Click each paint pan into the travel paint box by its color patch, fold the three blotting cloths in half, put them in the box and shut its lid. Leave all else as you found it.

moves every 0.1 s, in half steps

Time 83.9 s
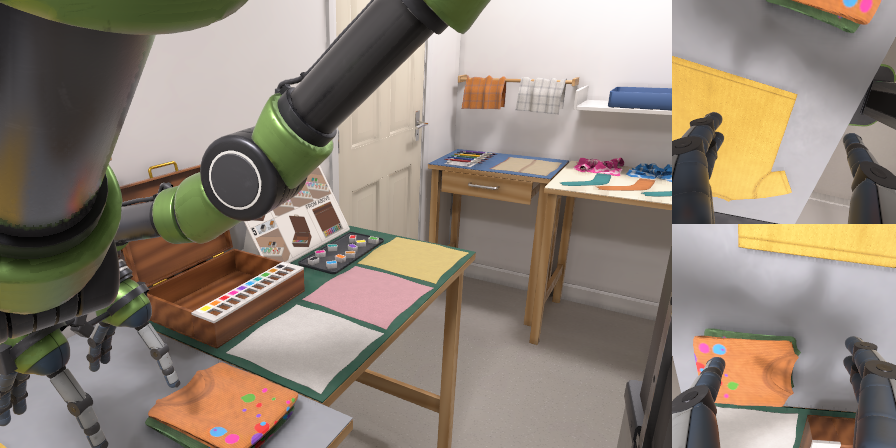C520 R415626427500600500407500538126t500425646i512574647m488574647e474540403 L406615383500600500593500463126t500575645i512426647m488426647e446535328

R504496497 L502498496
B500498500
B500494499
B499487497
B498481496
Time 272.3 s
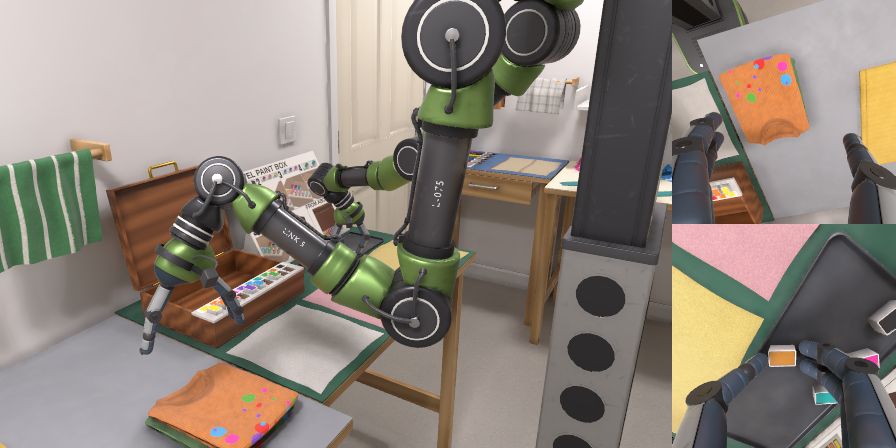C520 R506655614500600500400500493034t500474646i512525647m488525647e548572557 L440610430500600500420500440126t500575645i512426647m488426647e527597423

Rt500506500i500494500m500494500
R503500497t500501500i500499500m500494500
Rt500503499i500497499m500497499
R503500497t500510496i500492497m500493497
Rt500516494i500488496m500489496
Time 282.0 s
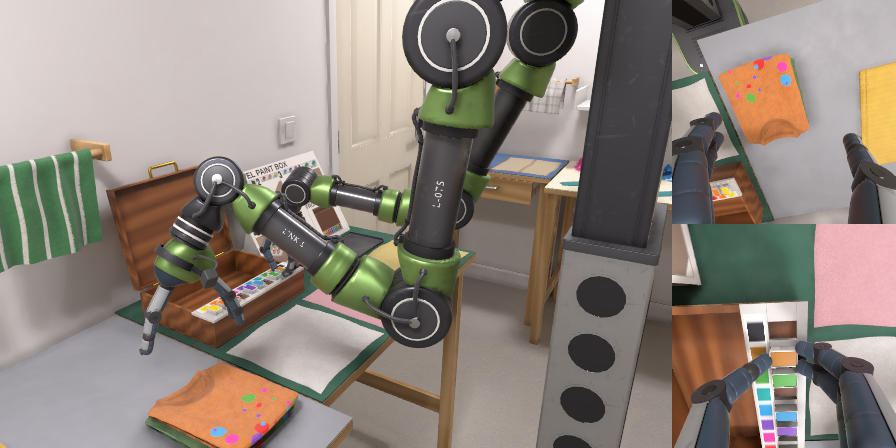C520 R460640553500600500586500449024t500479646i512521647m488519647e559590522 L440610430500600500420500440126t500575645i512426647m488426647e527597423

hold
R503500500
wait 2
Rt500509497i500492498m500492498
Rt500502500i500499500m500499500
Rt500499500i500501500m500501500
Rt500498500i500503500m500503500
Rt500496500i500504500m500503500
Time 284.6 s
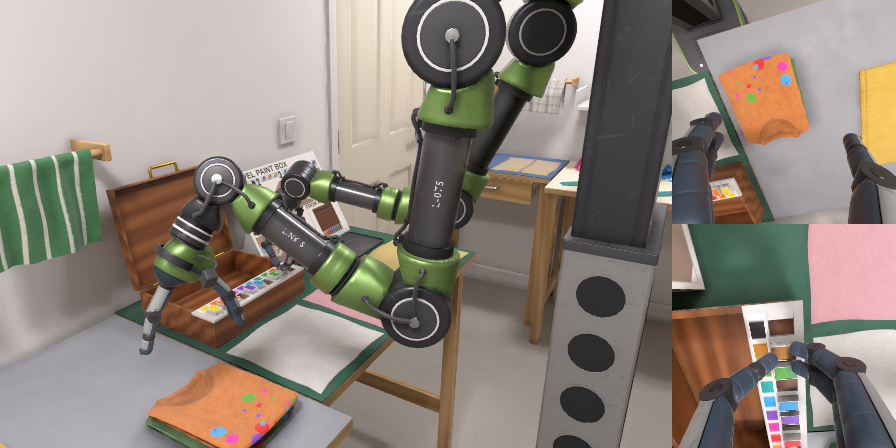C520 R461637553500600499583500445014t500484645i512515646m488515646e559590522 L440610430500600500420500440126t500575645i512426647m488426647e527597423

Rt500501500i500499500m500499500
Rt500507498i500494499m500494499
Rt500510496i500492497m500492497
Rt500514494i500489496m500489496
Rt500496502i500502501m500502501
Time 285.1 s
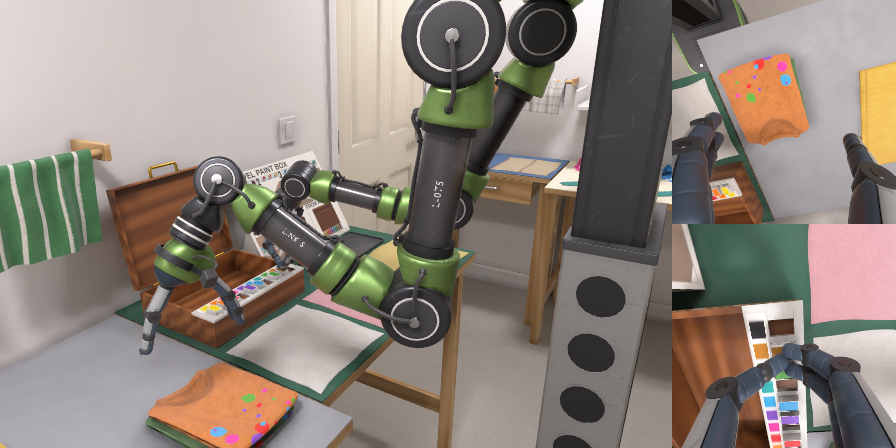C520 R461637553500600499583500445000t500495641i512507644m488507644e559590522 L440610430500600500420500440126t500575645i512426647m488426647e527597423

Rt500497502i500501501m500501501
Rt500492504i500505503m500505503
Rt500501500i500499500m500499500
Rt500505498i500496499m500496499
Rt500498502i500501501m500501501
Rt500496502
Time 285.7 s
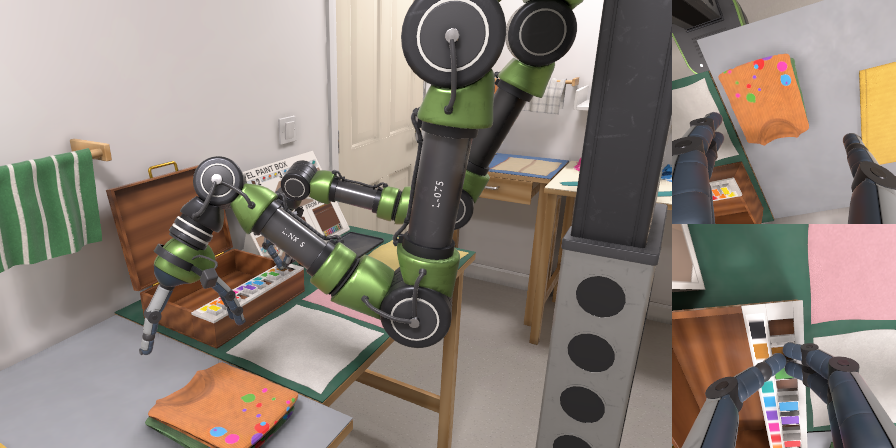C520 R461637553500600499583500445000t500493643i512508645m488508645e559590522 L440610430500600500420500440126t500575645i512426647m488426647e527597423

hold
hold
hold
R501502499
R501504499
R501506499
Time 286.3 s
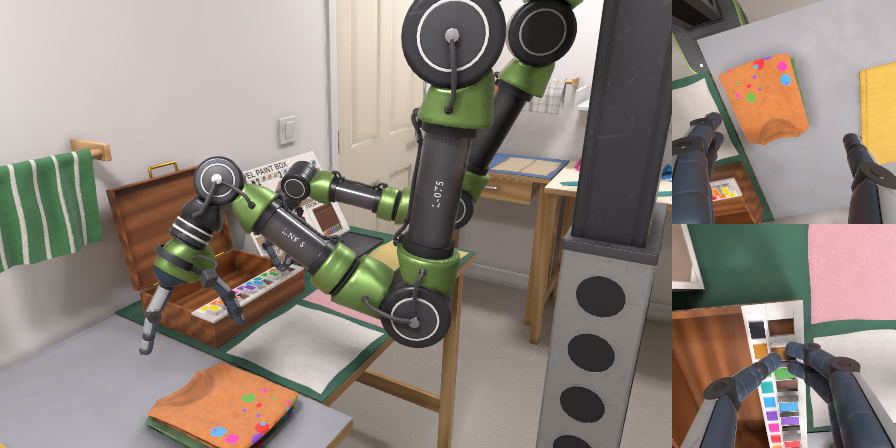C520 R461637553500600499583500445005t500488645i512510647m488511647e559590522 L440610430500600500420500440126t500575645i512426647m488426647e527597423

R503506500
R503506500
R503508500
R503510500
R503512500t500499500i500501500
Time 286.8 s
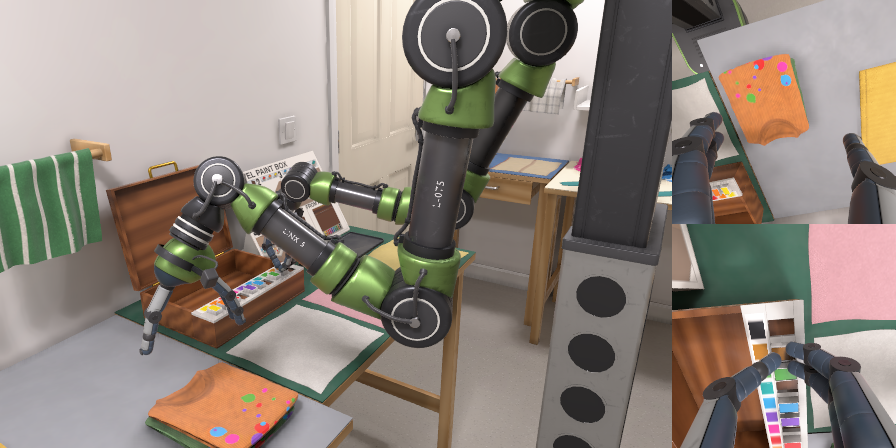C520 R460638553499600500583500445005t500488645i512511647m488511647e559589522 L440610429500600500420500440126t500575645i512426647m488426647e527597423

R503516500
R503518500
R503520500t500499501
R504520502
R504522502
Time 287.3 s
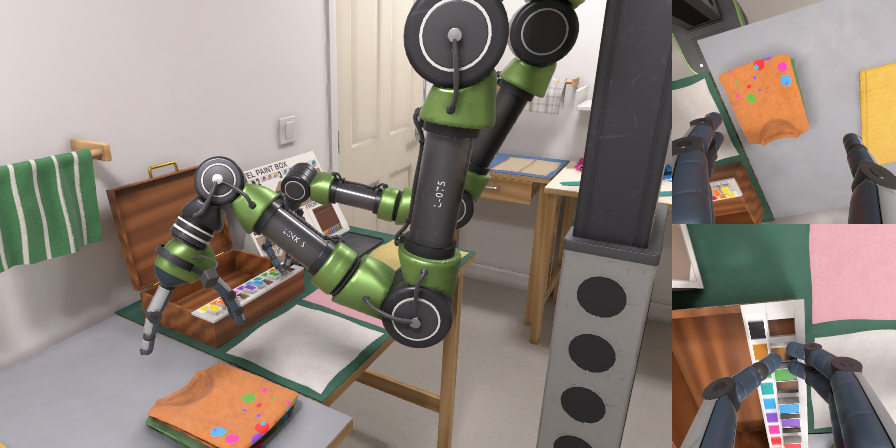C520 R460638553499600500583501445005t500489645i512511646m488511646e559589523 L440610429500600500420500440126t500575645i512426647m488426647e527597423

R504524502
R501500501500500500500t500498502i500500501
Rt500497502
hold
R503502500
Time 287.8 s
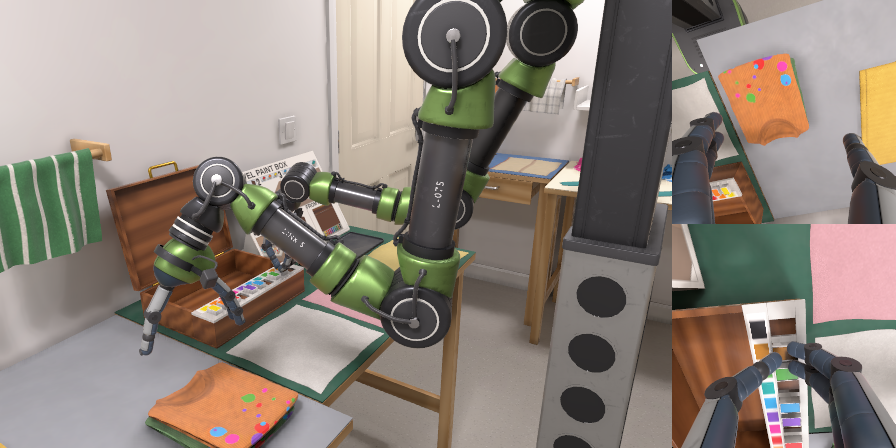C520 R460638553499600500583500445006t500489646i512512647m488511647e559589523 L440610430500600500420500440126t500575645i512426647m488426647e527597423

Ri500499500
Rt500497501
R506500500t500494500i500502500m500503500
R506492500t500484500i500511500m500512500
R506480503500502497500t500477499i500515500m500516500
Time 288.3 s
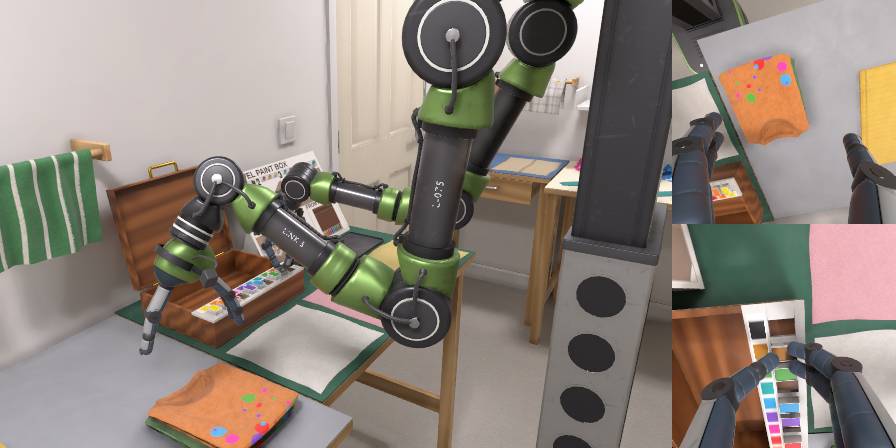C520 R460638553499600500583501445009t500486646i512512647m488512647e560590522 L440610430500600500420500440126t500575645i512426647m488426647e527597423

R509476522501512499500t500485499m500513500
R514478539500524500500t500496500
R519484550500536500500t500503500
R519488550500542500500
R518490546500546500500
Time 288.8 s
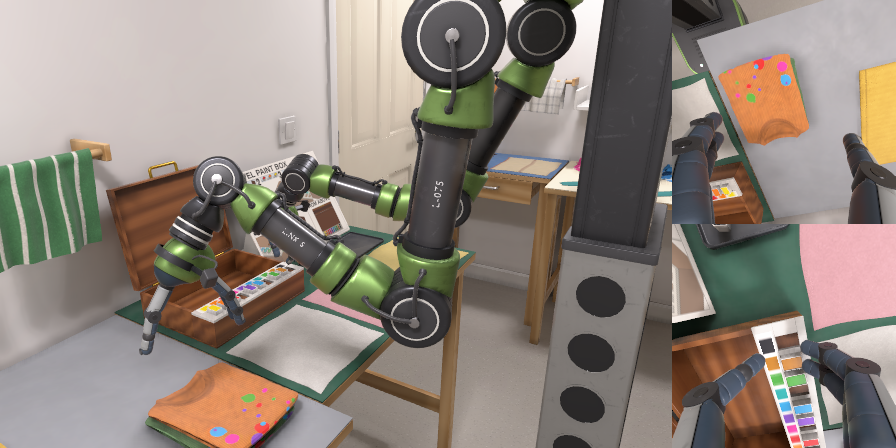C520 R462634559500600500575500434039t500471646i512526647m488527647e559589524 L440610430500600500420500440126t500575645i512426647m488426647e527597423

R518492543500548500500
R518490543500548500500
R517490545501548499500
R517490545501548499500
R517490545501548499500
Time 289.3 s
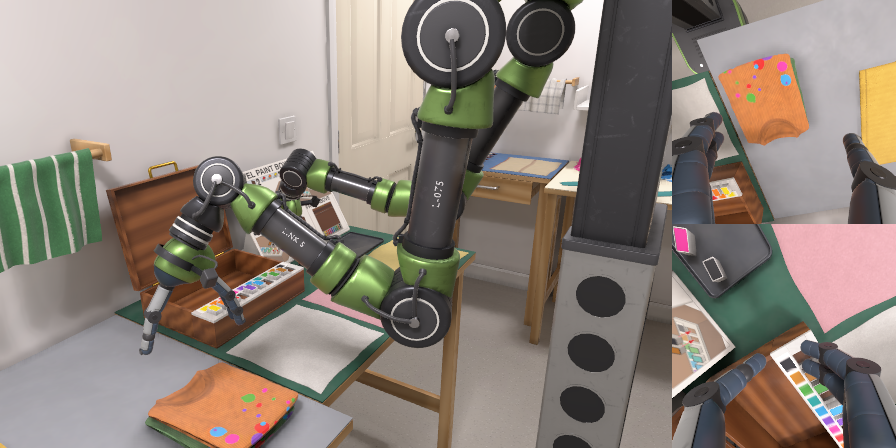C520 R466632569500600500546500411038t500472646i512526647m488527647e556588526 L440610430500600500420500440126t500575645i512426647m488426647e527597423

R517490545500548500500
R517490545500548500500
R517490545500548500500
R518492543501548499500
R517490545501546499500
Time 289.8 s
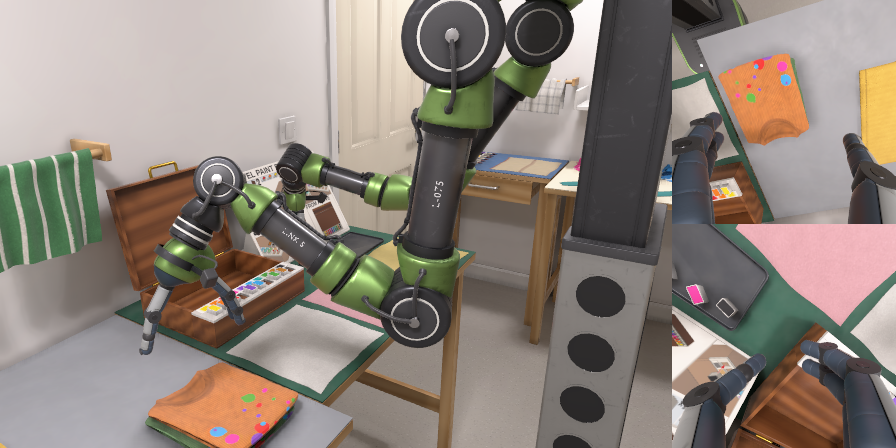C520 R469631577500600500516500401038t500472646i512526647m488527647e552585530 L440610430500600500420500440126t500575645i512426647m488426647e527597423

R518490543501546499500
R517488545500548500500
R517490545500548500500
R517490545500548500500
R518490543501548499500
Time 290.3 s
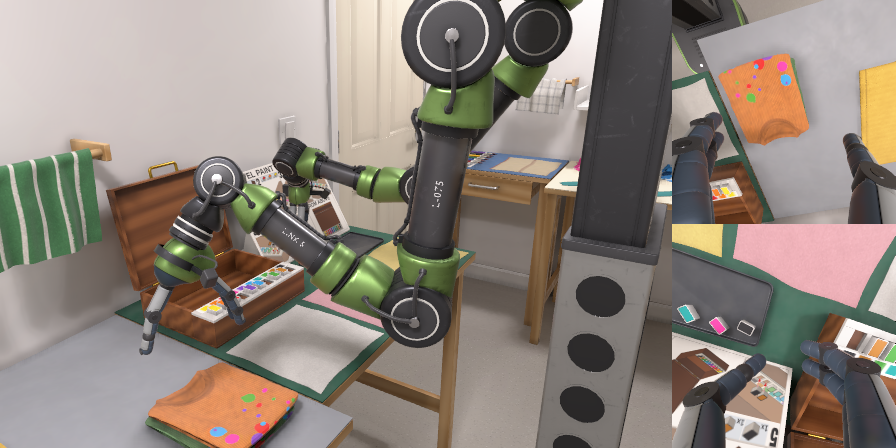C520 R472629587500600500479500402038t500472646i512526647m488527647e547581535 L440610430500600500420500440126t500575645i512426647m488426647e527597423

R518490543501548499500
R517490542500548500500
R517490545500548500500
R518490546500546500500
R519488550501544499500
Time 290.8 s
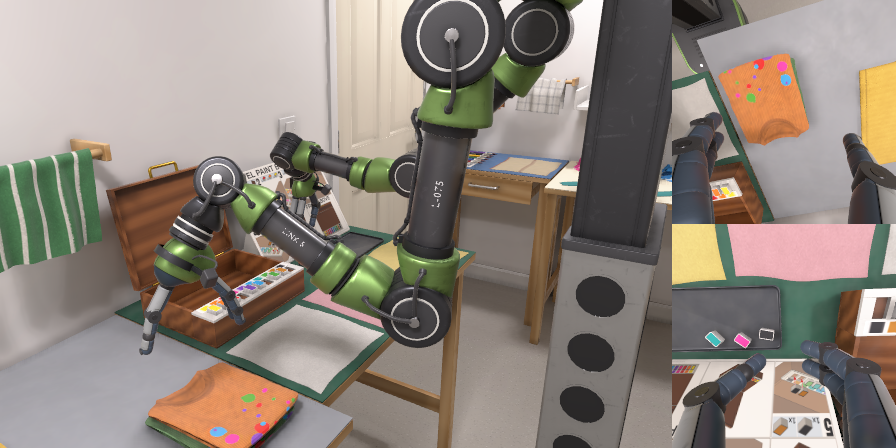C520 R475627596500600500447500415038t500472646i512526647m488527647e543576541 L440610430500600500420500440126t500575645i512426647m488426647e527597423

R521490552500538500500
R515502540500526500500
R510516523
R507518507
hold
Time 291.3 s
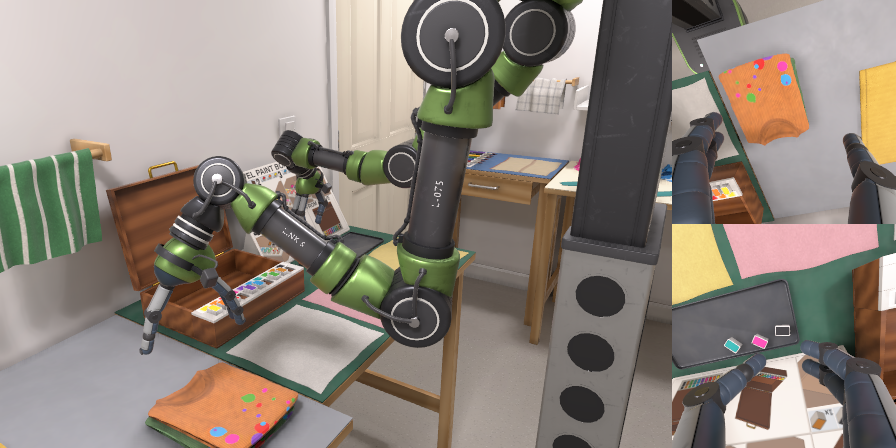C520 R478628604500600500433500426038t500472646i512526647m488527647e541572546 L440610430500600500420500440126t500575645i512426647m488426647e527597423

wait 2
R501498499
hold
R501502499 L503504500
R501514499e496512501 L501514499e497514500
R501532499e496530501 L501532499e497532500
